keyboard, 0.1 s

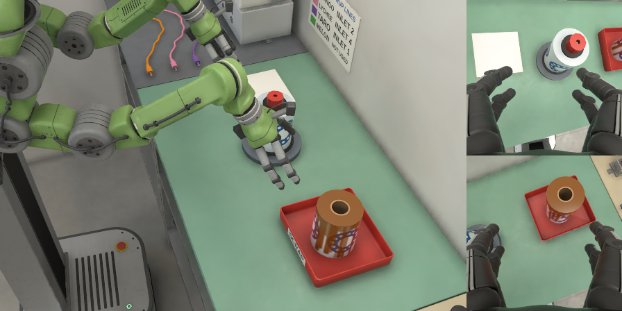R 119 888 818, 54 84 0, -1 0 -100, 126, tips 19 -71 146, 18 72 146, -18 72 146, -18 -72 146. L -6 880 1156, 54 84 -6, 16 -17 -97, 89, tips 19 52 146, 18 -53 147, -18 -53 146, -18 53 147. Base. Camera 1128, 0 73 68, 100 0 0

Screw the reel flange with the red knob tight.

R> d1
